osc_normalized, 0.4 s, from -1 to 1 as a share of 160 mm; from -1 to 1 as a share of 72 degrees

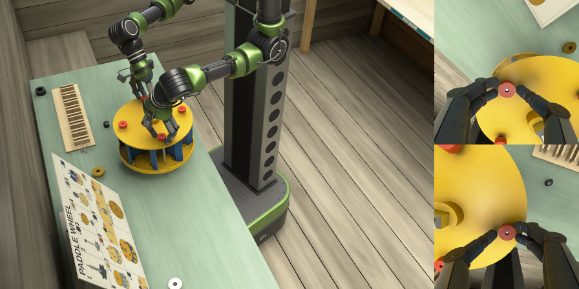R 365 -38 190, 0 -1 -100, 5 -100 1, 29, tips 0 -24 145, 12 22 146, -12 21 146. L 431 152 190, -2 1 -100, 45 -89 -1, 29, tips 0 25 145, 12 -21 146, -12 -21 146. Base. Camera 978 1082 1230, -45 -54 -71, -77 64 -1

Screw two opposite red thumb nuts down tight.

[0.000, -0.002, -0.006, 0.001, 0.001, 0.373, 0.69, 0.000, 0.035, 0.005, 0.000, -0.033, 0.001, 0.000, -0.031, 0.003, 0.010, 0.002, -0.005, -0.002, -0.003, 0.383, 0.68, 0.000, -0.039, 0.003, 0.000, 0.031, 0.006, 0.000, 0.034, 0.006, 0.000, 0.000, 0.000]
